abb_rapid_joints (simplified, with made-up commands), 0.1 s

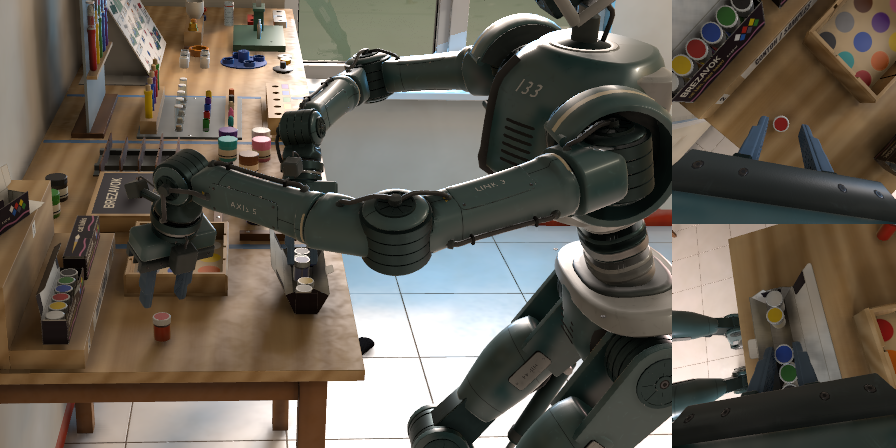R joints 70 46 -83 110 88 -60 -28, 420 -70 49, 2 51 -86, 100 -3 0, 25. L joints 78 19 -74 56 82 -77 -27, 632 95 74, 15 -27 -95, -88 -48 -1, 43. Torso joints 345. Base. Camera 566 1468 780, -12 -91 -40, -99 11 4
T_ROB_R: MoveAbsJ [69.9,45.6,-82.6,110.3,88.2,-60.4,-28.0], v10, fine, tool0;
T_ROB_R: g_MoveTo 24.8;
T_ROB_L: MoveAbsJ [77.8,18.6,-74.3,56.0,81.7,-76.5,-26.8], v10, fine, tool0;
T_ROB_L: g_MoveTo 43.0;
Set_torso [344.6];
Set_base [0.0,0.0,0.0];

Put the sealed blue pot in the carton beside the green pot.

T_ROB_R: MoveAbsJ [69.5,46.0,-82.7,110.2,88.1,-60.1,-28.7], v50, fine, tool0;
T_ROB_R: g_MoveTo 21.6;
T_ROB_L: MoveAbsJ [76.1,18.0,-75.4,54.1,81.7,-74.1,-28.7], v150, fine, tool0;
T_ROB_L: g_MoveTo 39.0;
Set_base [0.1,0.1,0.0];
